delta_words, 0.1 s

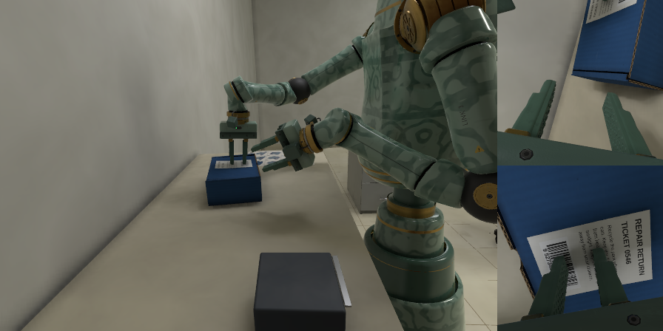R -52 262 885, -9 100 -1, -99 -9 -6, 27. L 19 213 722, -85 38 38, 41 91 2, 50. Base. Camera 349, -2 30 95, 100 7 0

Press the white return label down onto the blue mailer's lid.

R up 16 away 3 tipright 3 open 1 L right 0 B500500500
